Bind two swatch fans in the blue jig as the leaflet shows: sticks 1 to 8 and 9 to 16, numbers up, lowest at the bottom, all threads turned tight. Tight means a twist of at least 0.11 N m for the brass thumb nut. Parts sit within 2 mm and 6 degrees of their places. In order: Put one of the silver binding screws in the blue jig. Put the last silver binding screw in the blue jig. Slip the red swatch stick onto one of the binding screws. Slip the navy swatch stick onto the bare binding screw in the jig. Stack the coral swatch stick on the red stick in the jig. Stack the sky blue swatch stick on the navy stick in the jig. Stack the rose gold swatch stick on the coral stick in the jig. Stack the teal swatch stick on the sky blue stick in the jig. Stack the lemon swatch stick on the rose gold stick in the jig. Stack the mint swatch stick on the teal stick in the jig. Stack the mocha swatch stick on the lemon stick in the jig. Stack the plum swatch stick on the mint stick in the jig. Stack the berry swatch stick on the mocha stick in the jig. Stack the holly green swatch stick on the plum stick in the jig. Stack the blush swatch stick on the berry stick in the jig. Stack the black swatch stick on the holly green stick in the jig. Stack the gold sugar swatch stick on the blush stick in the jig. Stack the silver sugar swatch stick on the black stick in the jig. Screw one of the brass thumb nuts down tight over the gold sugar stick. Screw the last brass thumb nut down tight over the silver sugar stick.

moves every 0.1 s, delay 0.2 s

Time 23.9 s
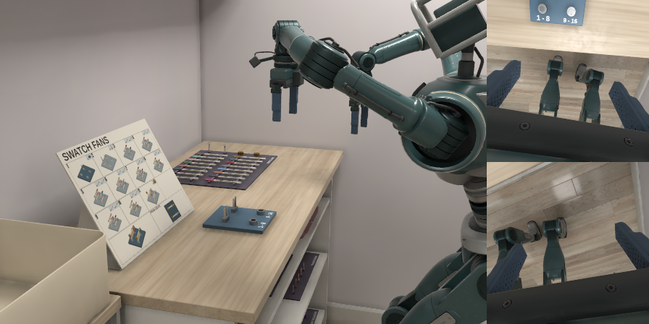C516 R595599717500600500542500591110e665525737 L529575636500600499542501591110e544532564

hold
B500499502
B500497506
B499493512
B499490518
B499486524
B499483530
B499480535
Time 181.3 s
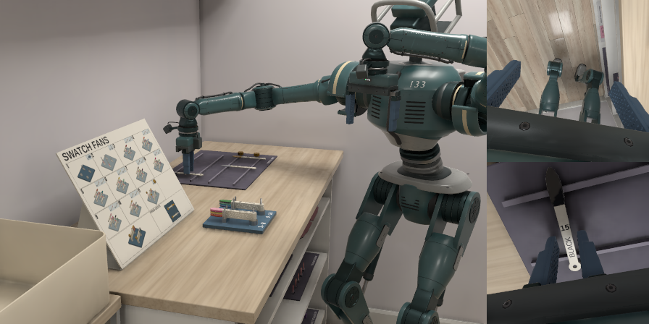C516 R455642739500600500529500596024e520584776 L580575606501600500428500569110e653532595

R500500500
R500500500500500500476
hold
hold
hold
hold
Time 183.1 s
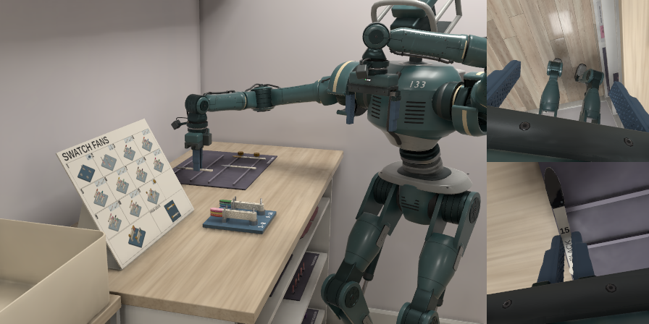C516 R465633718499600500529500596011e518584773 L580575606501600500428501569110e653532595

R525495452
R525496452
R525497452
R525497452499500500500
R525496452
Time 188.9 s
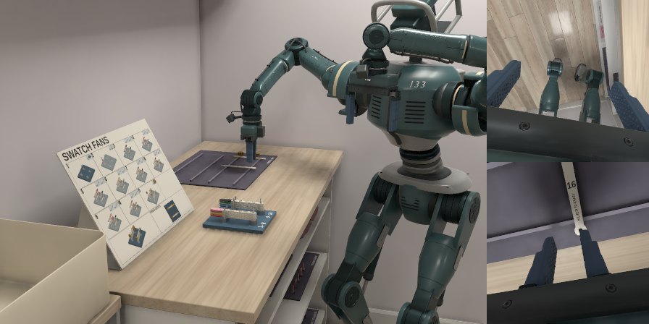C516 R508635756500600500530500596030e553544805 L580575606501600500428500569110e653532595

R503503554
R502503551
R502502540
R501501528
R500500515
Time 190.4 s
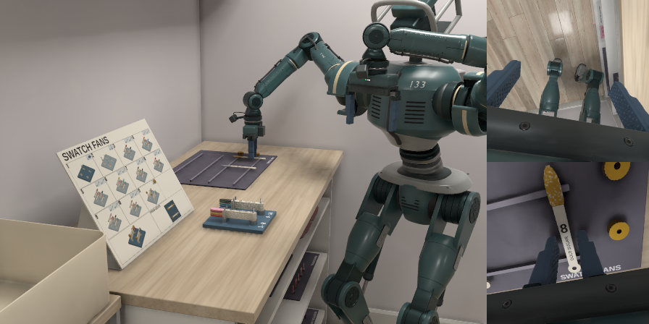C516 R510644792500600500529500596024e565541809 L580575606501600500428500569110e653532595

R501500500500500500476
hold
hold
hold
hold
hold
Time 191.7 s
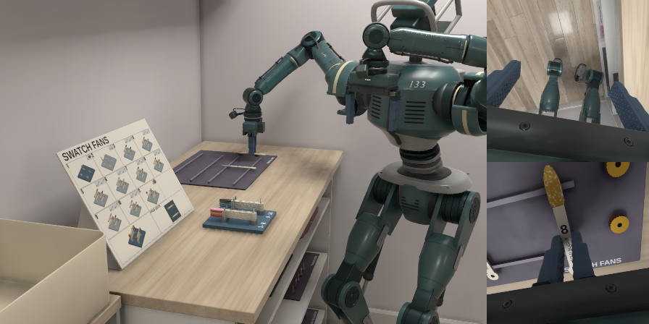C516 R509640791500600500529500596011e567540809 L580575606501600500428501569110e653532595

R496496444
R497497444
R497497444
R496497444
R496497444
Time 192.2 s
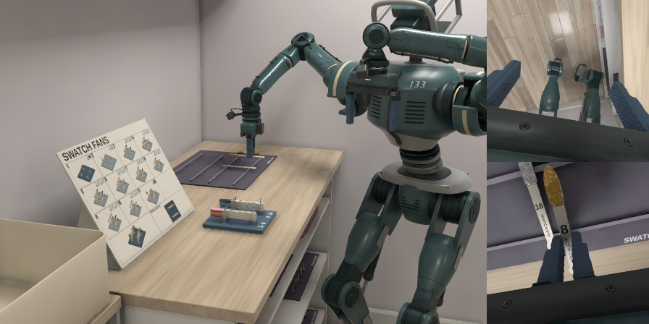C516 R508635763500600500529500596011e557541806 L580575606501600500428501569110e653532595

R497497445
R497497444
R496497444
R496497444
R496498445
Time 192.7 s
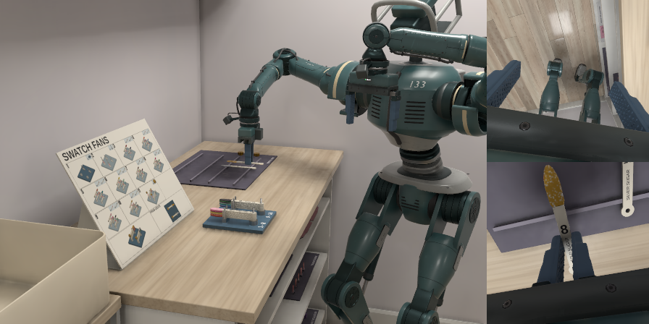C516 R506633734499600500529500596011e539554799 L580575606501600500428501569110e653532595

R496498445
R496498444e472547453
R496497443e475537447
R497497444500500500500
R497498444
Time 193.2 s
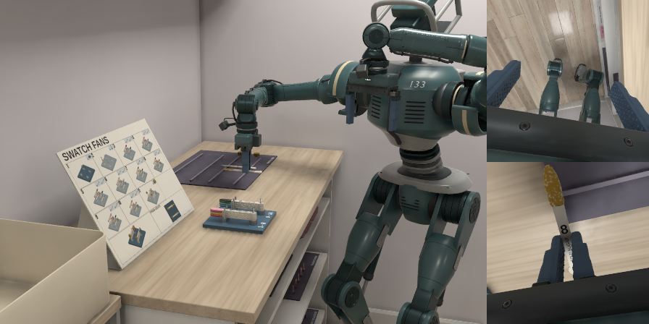C516 R504631705500600500529500596011e522581780 L580575606501600500428501569110e653532595

R497498445
R497498444
R496498444
R496498444
R496498445
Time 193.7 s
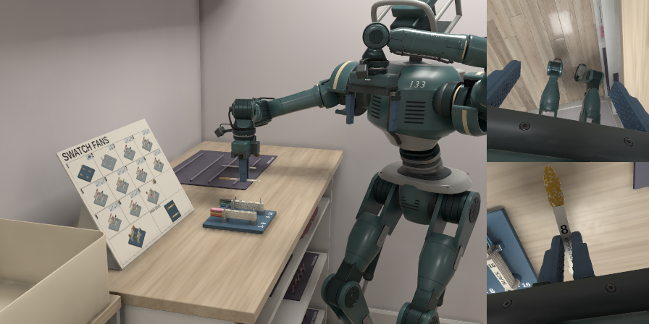C516 R502630676501600501529499596011e514593750 L580575606501600500428501569110e653532595

R496498445499500501500
R496499445
R496499445
R495501447
R495503451
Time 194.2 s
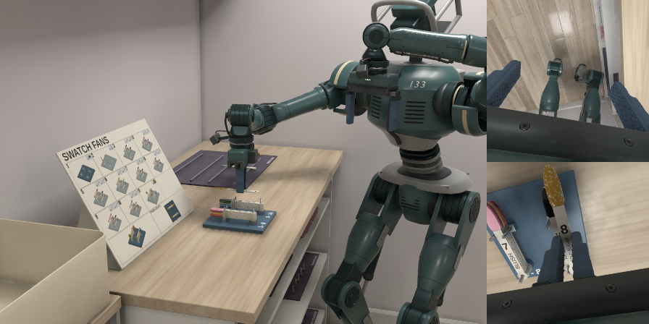C516 R500629647501600501530499596011e516593720 L580575606501600500428501569110e653532595

R496504462
R497504474
R497503486499500501500
hold
hold
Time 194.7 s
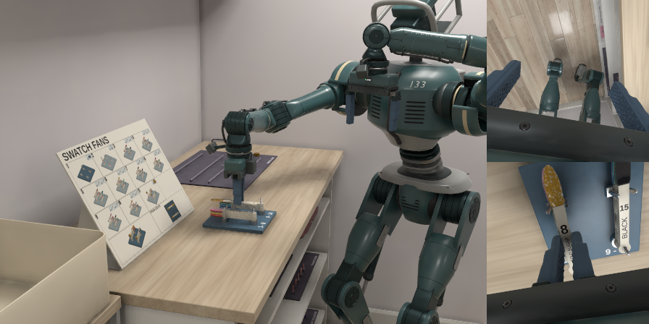C516 R499630626501600500529499596011e525586697 L580575606501600500428501569110e653532595

hold
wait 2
R500502500
R500504500
R500506500
R500506500
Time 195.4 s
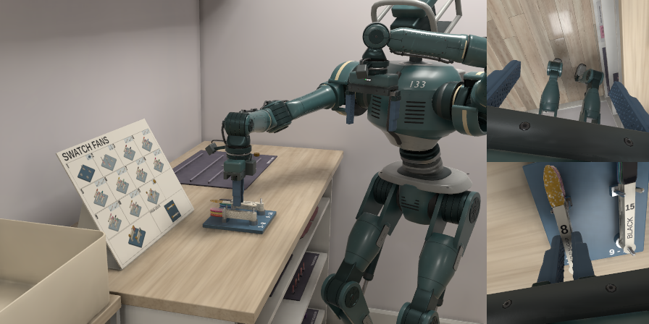C516 R498631626500600500529500596011e526586695 L580575606501600500428500569110e653532595

R500505500
R500505500
R500505500
R500505500
hold
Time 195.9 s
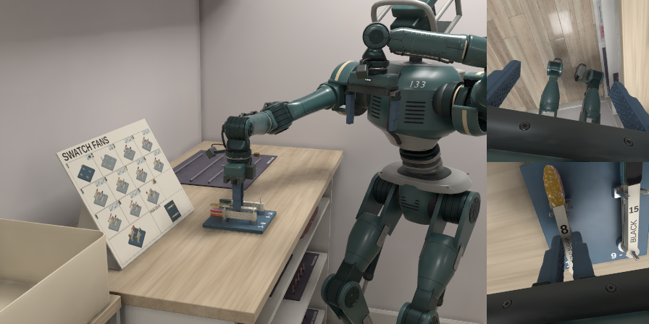C516 R498633626500600500529500596011e526587695 L580575606501600500428500569110e653532595

R500501500500500500513
hold
hold
hold
hold
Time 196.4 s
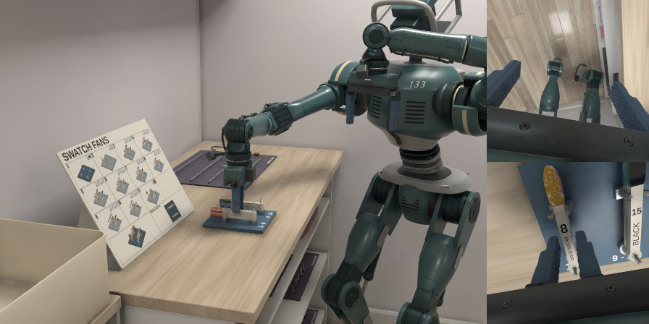C516 R498635626500600500529500596024e526587695 L580575606501600500428500569110e653532595

hold
R501490505
R501481513e487495516
R500485529
R500496545
R500503554
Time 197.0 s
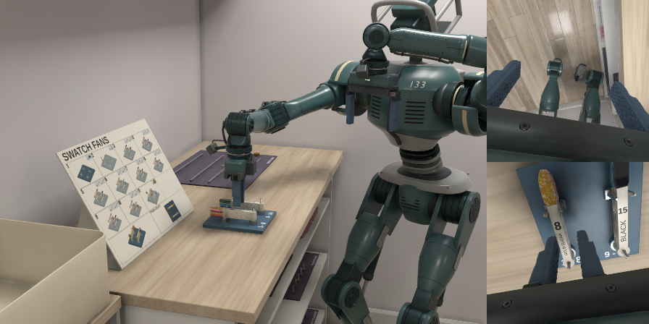C516 R499630630500600500529500596024e524587698 L580575605501600500428500569110e653532595

R501504557
R502504557
R501504556501500499503
R501504556
R501504557
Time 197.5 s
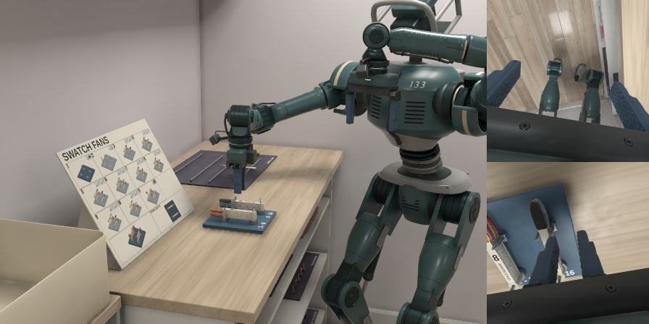C516 R499631657499600500529501596025e515594726 L580575606501600500428500569110e653532595

R500504557500500499500
R500504557
R500504556e508482557
R501503557e512477557
R501503557
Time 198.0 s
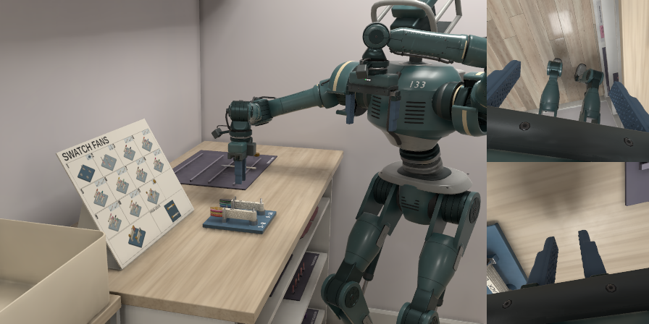C516 R499633687499600500529501596027e515593756 L580575606501600500428500569110e653532595

R501504556
R500503555
R500503556500500500503
R500503556
R500503557
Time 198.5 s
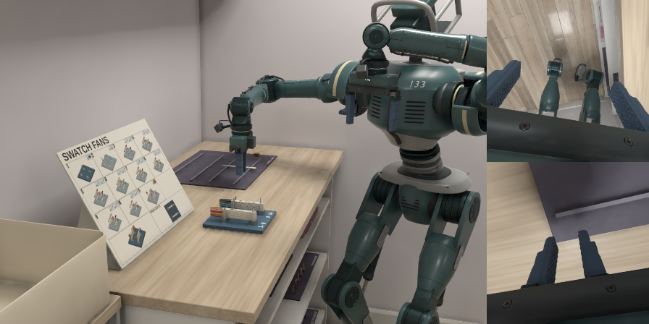C516 R499635716499600500529500596027e524578784 L580575606501600500428500569110e653532595

R500502556
R500503556e531463519
R501503554e529470514
R501503550
R500502540
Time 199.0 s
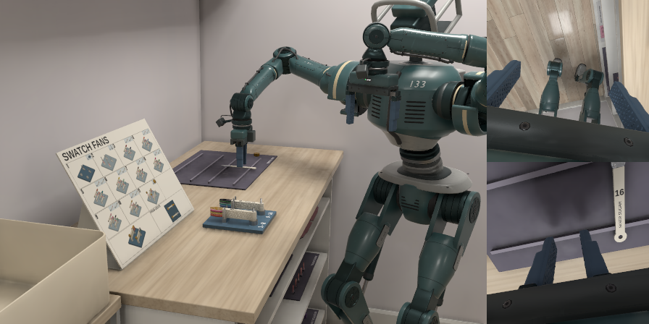C516 R500637745500600499529501596030e540553799 L580575606501600500428500569110e653532595

R500501528
R500501514
hold
R500500500501500500500
hold
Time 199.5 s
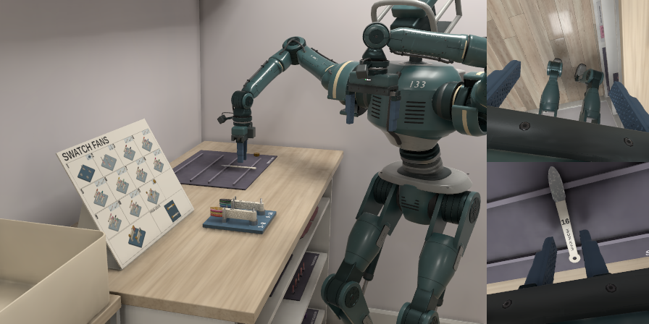C516 R500638760500600499529501596030e549544803 L580575606501600500428500569110e653532595

hold
R500507500500500500495
R500514500500500500494
R500516500
R500512500
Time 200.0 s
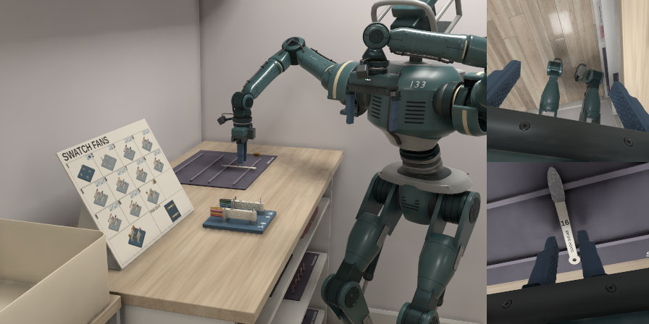C516 R500639760500600500529500596024e548545803 L580575606501600500428500569110e653532595

R500507500
hold
hold
R500500500500500500476
hold
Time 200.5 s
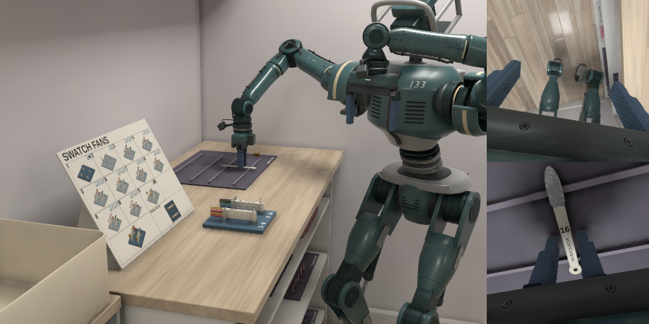C516 R500644760500600500529500596024e546547802 L580575606501600500428500569110e653532595

hold
hold
hold
hold
R500487497
R500476490
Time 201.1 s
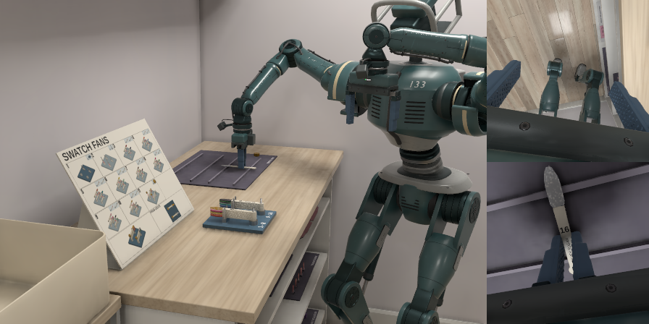C516 R500644760500600500529500596011e546547802 L580575606501600500428500569110e653532595

R501477472
R502487454
R502493444
R502494442
R502494442
